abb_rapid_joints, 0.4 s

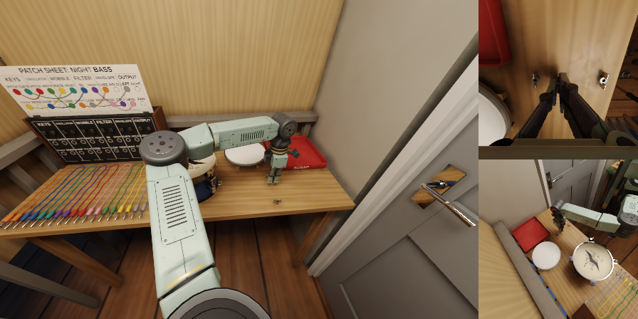R joints -16 105 91 98 75 87 19, 656 -291 45, 0 1 -100, -98 19 0, 3. Torso joints 612. Head -16 39. Camera 239 -24 533, 75 -21 -63, -28 -96 0
MoveAbsJ [-15.5,104.8,91.1,97.8,75.4,87.3,19.1], vmax, fine, tool0;
g_MoveTo 3.2;
Set_torso [611.8];
Set_head [-16.0,39.0];

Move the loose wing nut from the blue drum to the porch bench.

MoveAbsJ [-15.7,103.8,92.2,98.4,76.6,86.1,18.9], vmax, fine, tool0;
g_MoveTo 0.0;
